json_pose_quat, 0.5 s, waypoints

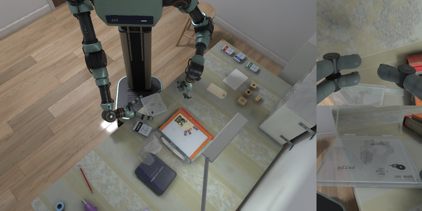R 377 76 19, -39 87 -28, 90 43 7, 126, tips 0 -80 144, 12 92 137, -12 73 146. L 307 298 74, 1 -16 -99, 91 40 -5, 18, tips 0 18 129, 12 -17 130, -12 -17 130. Camera 1002 114 1242, -46 3 -89, 0 100 3
{"right": {"position": [0.377, 0.076, 0.019], "rotation": [0.491, -0.410, -0.688, -0.343], "gripper": 0.126, "thumb": [0.000, -0.080, 0.144], "index": [0.012, 0.092, 0.137], "middle": [-0.012, 0.073, 0.146]}, "left": {"position": [0.307, 0.298, 0.074], "rotation": [0.050, 0.542, 0.837, -0.065], "gripper": 0.018, "thumb": [0.000, 0.018, 0.129], "index": [0.012, -0.017, 0.130], "middle": [-0.012, -0.017, 0.130]}}

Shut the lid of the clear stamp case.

{"right": {"position": [0.377, 0.076, 0.018], "thumb": [0.000, -0.079, 0.144], "index": [0.012, 0.092, 0.136], "middle": [-0.012, 0.070, 0.146]}, "left": {"position": [0.349, 0.213, 0.107], "rotation": [0.160, 0.537, 0.808, -0.181], "thumb": [0.000, 0.019, 0.130], "middle": [-0.012, -0.016, 0.130]}}
